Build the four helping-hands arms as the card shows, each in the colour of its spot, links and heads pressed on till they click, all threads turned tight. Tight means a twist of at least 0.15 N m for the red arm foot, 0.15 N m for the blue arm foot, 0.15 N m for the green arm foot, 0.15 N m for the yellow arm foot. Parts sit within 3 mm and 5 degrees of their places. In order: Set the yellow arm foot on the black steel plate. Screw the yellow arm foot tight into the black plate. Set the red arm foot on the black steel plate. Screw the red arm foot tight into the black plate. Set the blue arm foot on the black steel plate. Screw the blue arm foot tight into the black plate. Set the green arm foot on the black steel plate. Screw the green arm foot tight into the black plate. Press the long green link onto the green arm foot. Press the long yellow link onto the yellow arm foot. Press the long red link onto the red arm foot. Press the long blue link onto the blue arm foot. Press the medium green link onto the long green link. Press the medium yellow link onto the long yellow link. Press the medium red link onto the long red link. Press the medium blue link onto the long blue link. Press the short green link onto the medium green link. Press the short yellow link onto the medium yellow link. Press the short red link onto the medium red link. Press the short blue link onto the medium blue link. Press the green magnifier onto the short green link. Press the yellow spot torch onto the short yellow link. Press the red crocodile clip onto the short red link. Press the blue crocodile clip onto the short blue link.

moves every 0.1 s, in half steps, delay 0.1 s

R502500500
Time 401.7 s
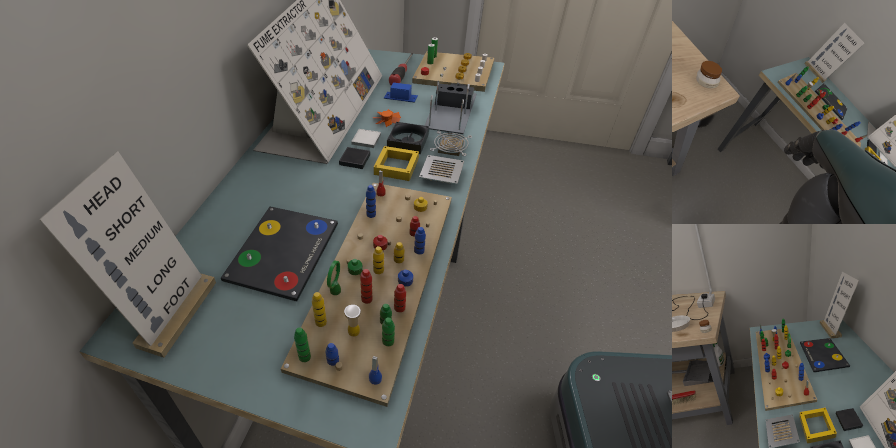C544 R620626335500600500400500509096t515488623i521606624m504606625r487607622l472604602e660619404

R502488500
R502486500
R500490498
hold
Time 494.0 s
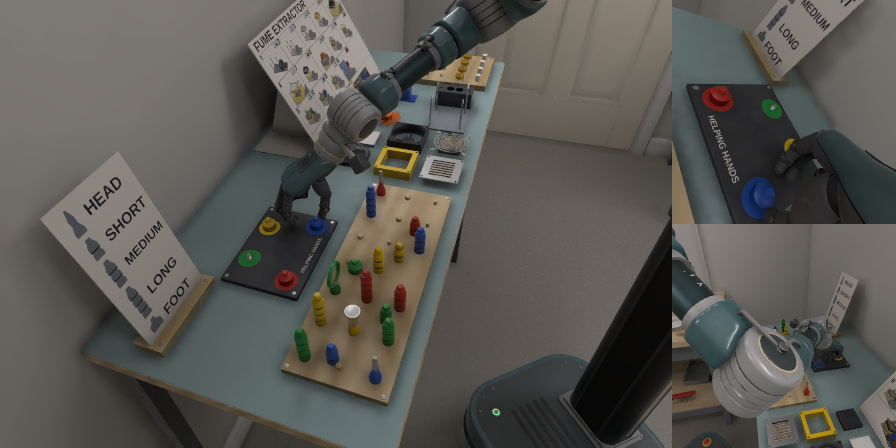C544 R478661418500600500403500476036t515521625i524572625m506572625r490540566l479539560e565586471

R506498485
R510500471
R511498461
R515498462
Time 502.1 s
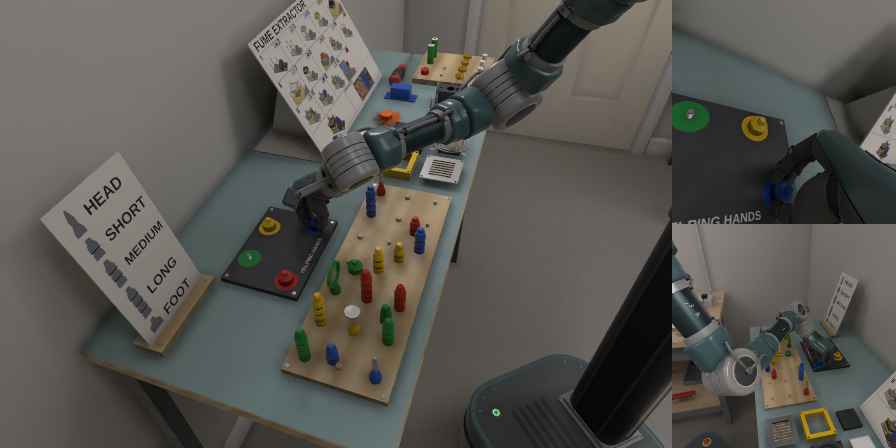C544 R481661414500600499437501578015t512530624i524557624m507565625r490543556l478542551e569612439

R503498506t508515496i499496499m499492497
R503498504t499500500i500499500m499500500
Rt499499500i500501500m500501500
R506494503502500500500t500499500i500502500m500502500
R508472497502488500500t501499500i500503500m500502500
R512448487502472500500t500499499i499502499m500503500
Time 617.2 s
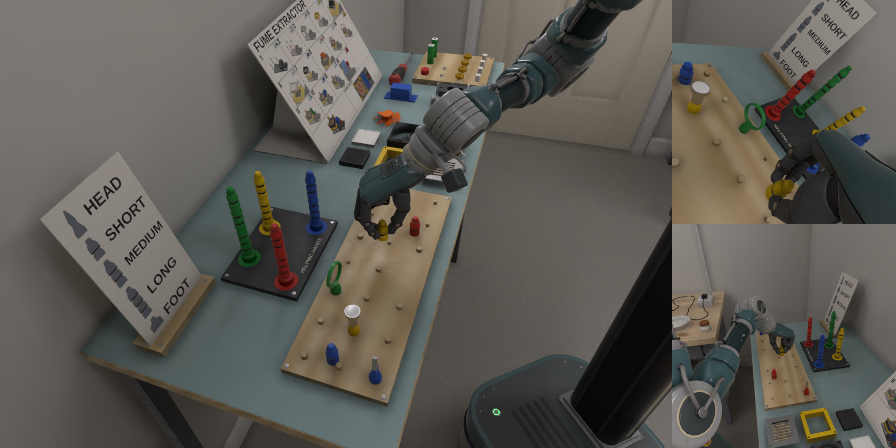C544 R507645397500600500400500496010t515534624i524559625m506558625r490541557l478541552e588606457

R400448538r500501499l500501499
R402448540
R402448540
R402446540
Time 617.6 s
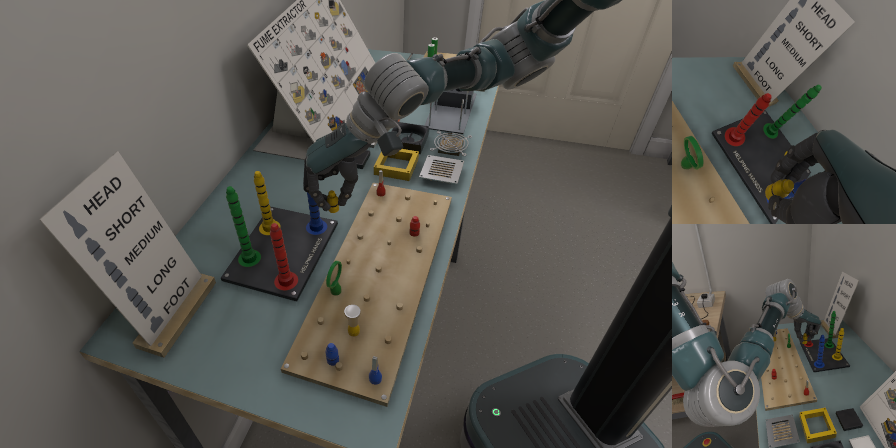C544 R486634405500600500400500496010t515534624i524559625m506558625r490542556l478542551e572601458

R402446540
R406450540
R415466536
R430482529
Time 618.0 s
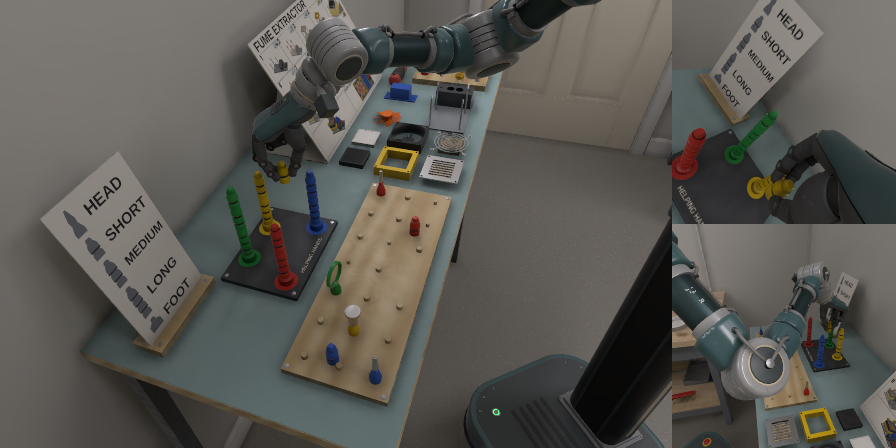C544 R466624413500600500400500496010t515534624i524559625m506558625r490542556l478542551e558596457

R460494515
hold
hold
hold
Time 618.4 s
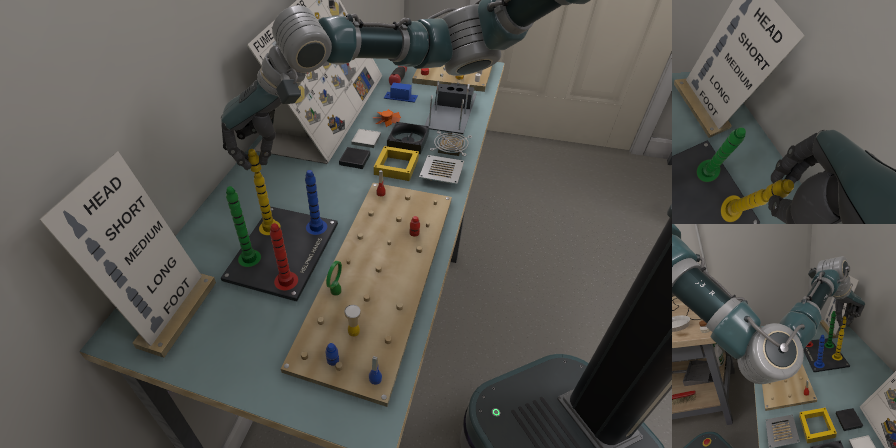C544 R459623416500600500400500496010t515534624i524559625m506558625r490542556l478542551e554594456

hold
R502498500
R502502500t503527489i497485494m499486493
R502508500t504531486i496483493m499484492
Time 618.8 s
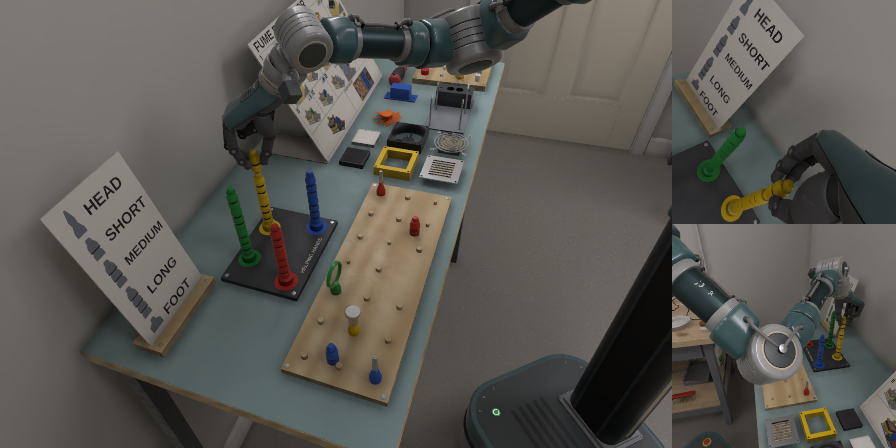C544 R459623416500600500400500496010t515534624i524559625m506558625r490542556l478542551e554594456

R502514498r499501500
R504516499
R504518499
R504520499
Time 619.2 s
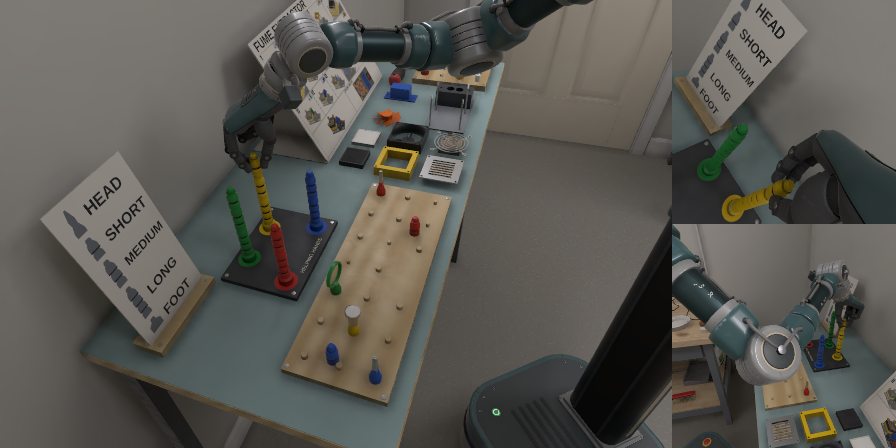C544 R459626416500600500400500496009t515534624i523559625m506558625r490543556l478542551e555595455

R502524498
R504534501
R504538501
R504538499
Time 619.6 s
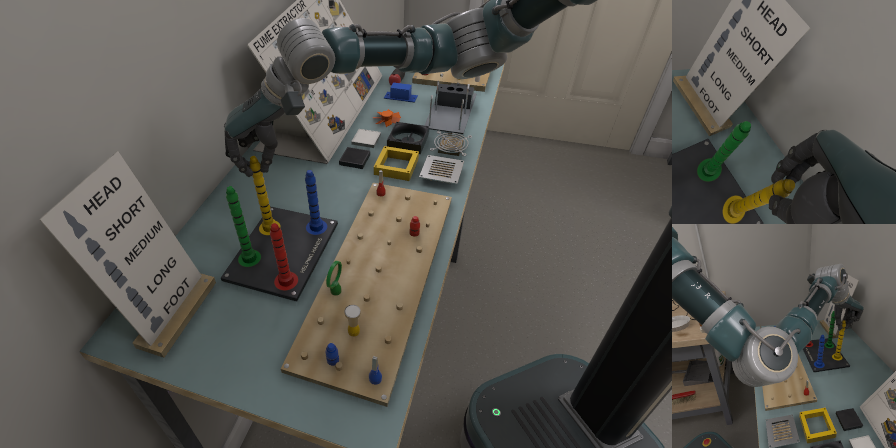C544 R458628416498600500400498496009t515534624i523558625m506558625r489543556l478542551e556596455

R504524499
R506502499
R504492499
R504492499
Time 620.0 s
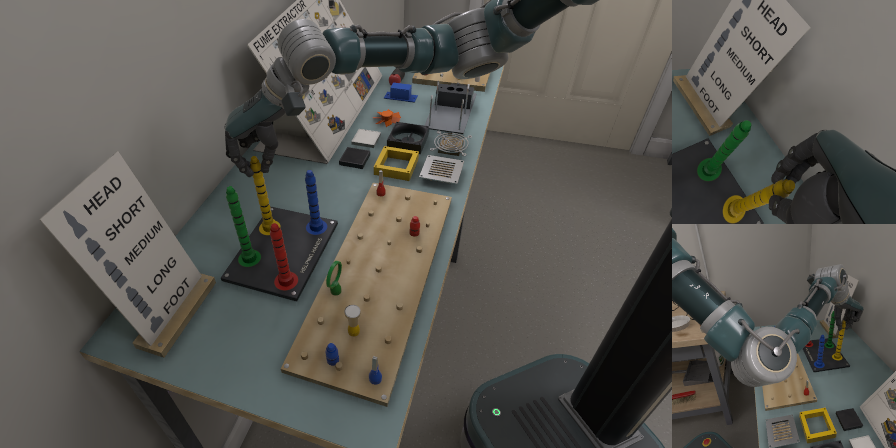C544 R459628416499600500400499496009t515534624i523558625m506558625r489543556l478542551e555596455

R504492499
hold
hold
R504496499t502517494i499492497m500492496
R504500499t500499500i500499500m500499500
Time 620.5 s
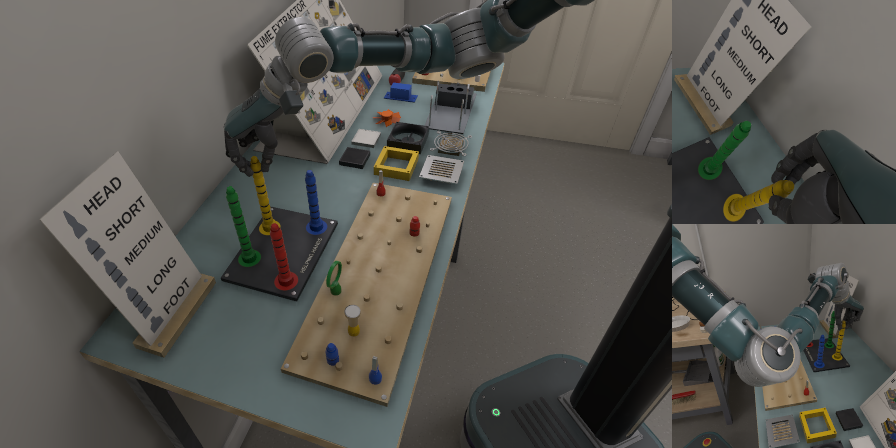C544 R458627416500600500400500496010t515534624i523559625m506558625r489543556l478542551e556596455

Ri500501500m500501500
R502494498t500499500i499502500m500502500
R502468498t500499500i499502500m500502500
R508436499t500498500i500502500m500503500
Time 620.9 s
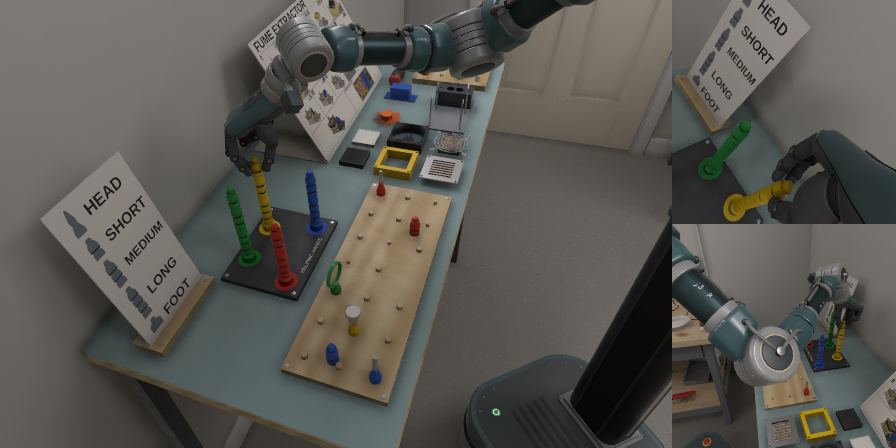C544 R459626416500600500400500496015t515531624i523562626m506561626r489543556l478542551e555595455

R533426496t500496500i500504500m500505500r500498503l500499503
R562444490t500497500r500499503
R588486487i500502500r500498507l501498506
R601522485l501499503
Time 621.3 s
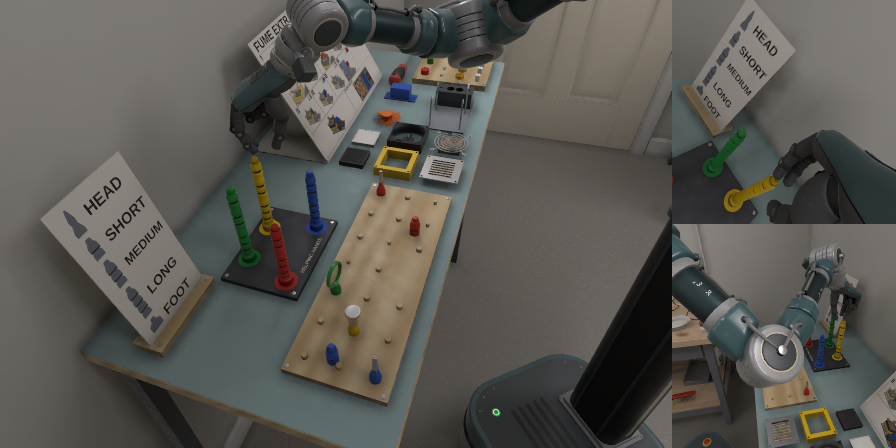C544 R471616415499600501400499496022t515528624i523565626m506566626r490541562l478540556e559593460

R609546486i501500500m501500499r500500504l500500503
R609548486r500500502l500500502e589514527
R609548484r500500502
R607548483
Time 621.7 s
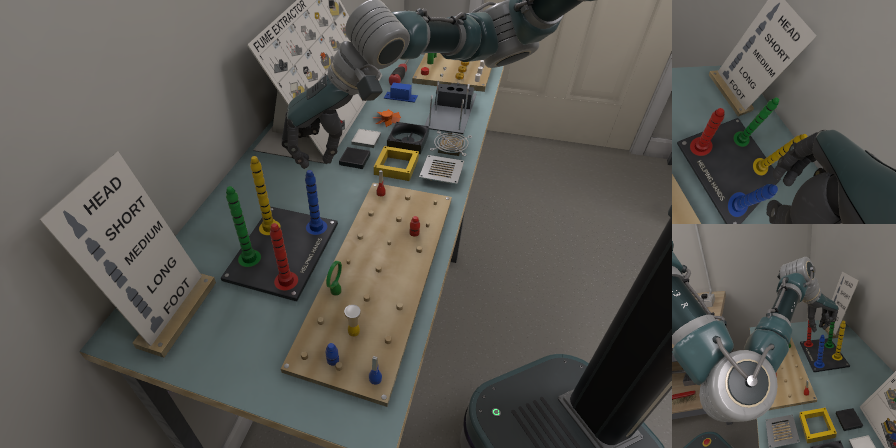C544 R490624412499600500400499496022t515528624i524565626m507565625r490541565l478540558e577597465

R607548485l501500501
R609548486r500499501
R609548486
R607548485l500499501
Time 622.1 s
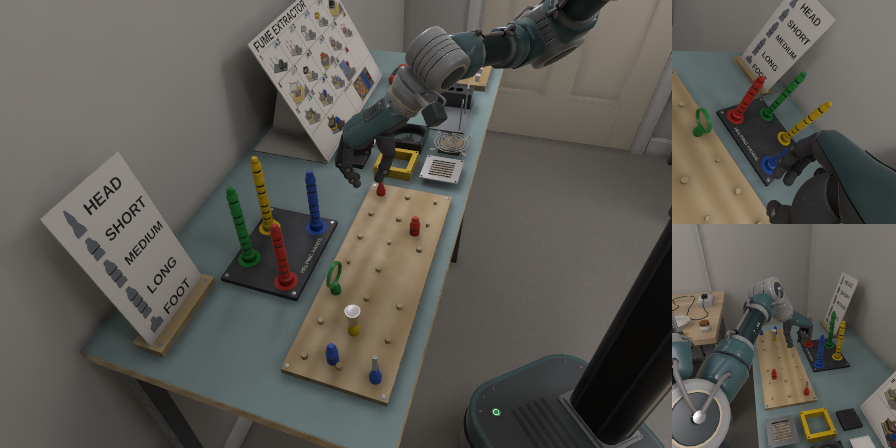C544 R512634410499600500400499496022t515528624i524565626m507565625r490540566l479540559e598598466

R597544486
R580536488
R547522492
R519508496
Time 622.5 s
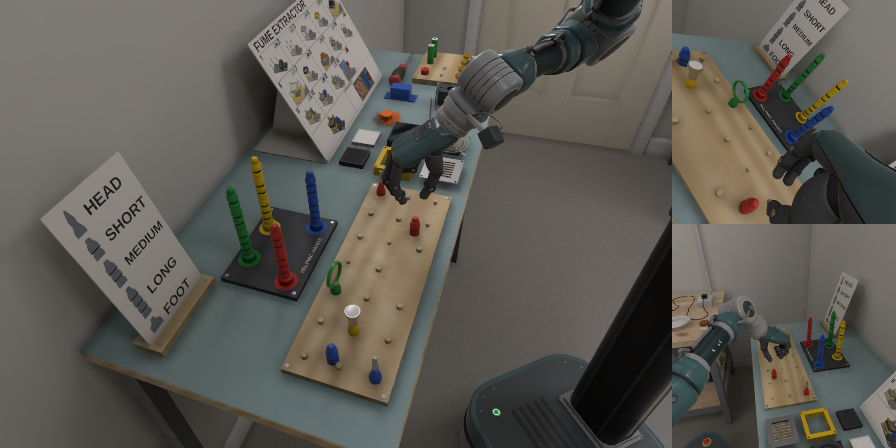C544 R528641408500600500400500497022t515528624i524565626m507565625r490540566l478539560e614597465

hold
hold
hold
hold
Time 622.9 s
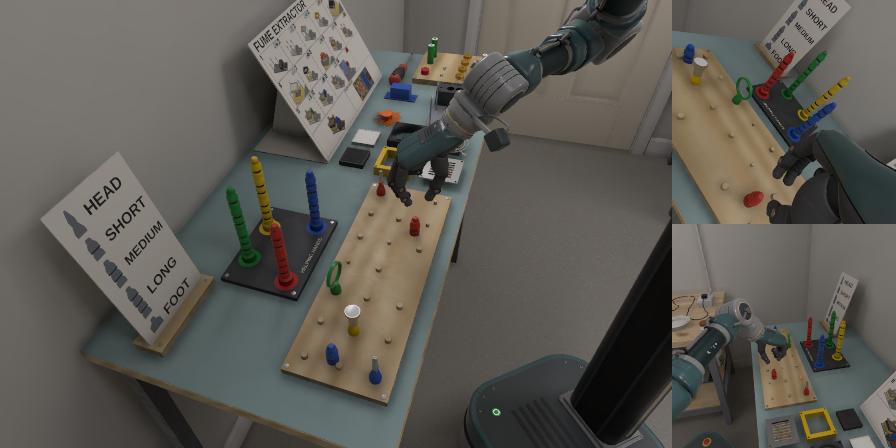C544 R528641408500600500400500497022t515528624i524565626m507565625r490540566l478539560e615597465

R500500498
R498502498
hold
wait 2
R502524498
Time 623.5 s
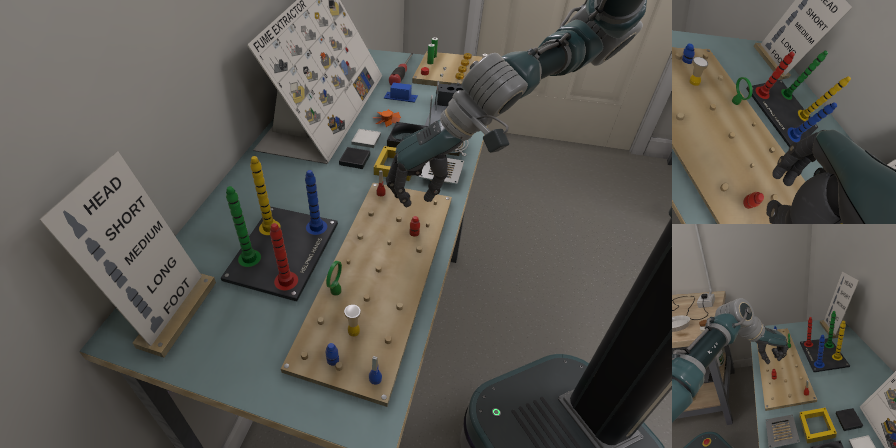C544 R528641408500600500400500497022t515528624i524565626m507565625r490540566l478539560e614597465

R502548496
R502566496
R500566498500498500500e507506491
R500558500e503504494
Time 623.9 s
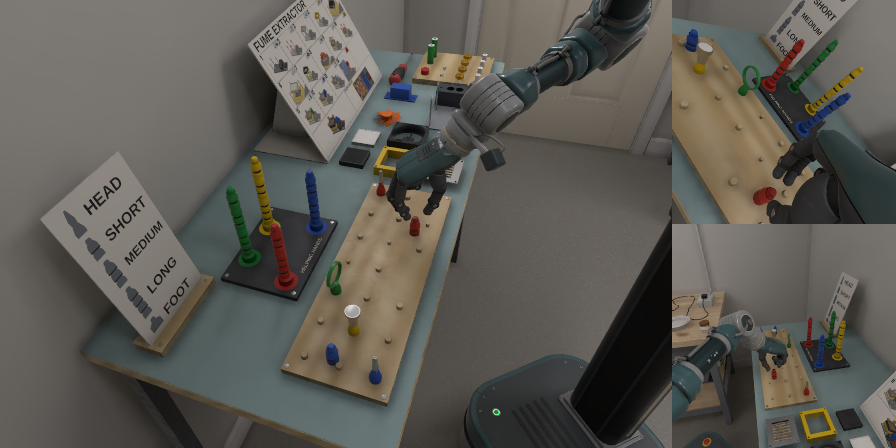C544 R528653408500600500400500496022t515528624i524565626m507566625r490540566l478539560e617599462

R500542500e502502496
R500522498
hold
hold
